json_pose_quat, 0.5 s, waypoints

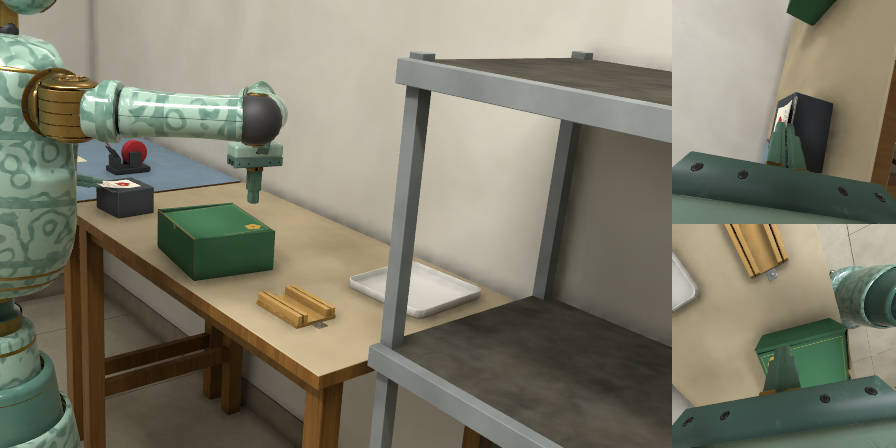R 497 -218 988, 0 0 -100, -96 27 0, 0. L 450 366 887, 87 -46 -19, -21 0 -98, 0. Base. Camera -592 -1500 1472, 69 65 -30, 70 -71 8
{"right": {"position": [0.497, -0.218, 0.988], "rotation": [0.001, 0.602, -0.798, -0.002], "gripper": 0.000}, "left": {"position": [0.450, 0.366, 0.887], "rotation": [0.304, -0.429, 0.640, -0.561], "gripper": 0.000}, "base": [0.000, 0.000, 0.000]}

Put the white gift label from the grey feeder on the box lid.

{"right": {"position": [0.496, -0.218, 0.989]}, "left": {"position": [0.450, 0.357, 0.949], "rotation": [0.302, -0.429, 0.642, -0.560]}}
